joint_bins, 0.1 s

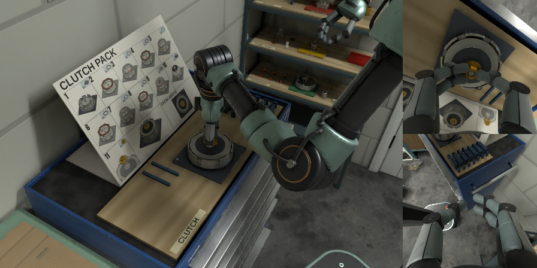R joints 13 13 102 59 -100 24, 490 -138 171, 9 70 -71, 99 -13 0, 12, tips 0 -15 145, 12 14 147, -12 14 146. L joints 0 32 105 33 -102 -33, 415 380 70, 1 0 -100, -75 66 0, 11, tips 0 18 130, 12 -10 132, -12 -10 131. Torso joints 943. Base. Camera -171 842 757, 60 -44 -67, -59 -81 1

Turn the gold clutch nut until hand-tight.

128 128 128 128 128 128 24 128 128 128 128 128 128 128 128 128 128 128 128 127 127 85 0 128 128 128 128 128 128 128 128 128 128 128 128 128
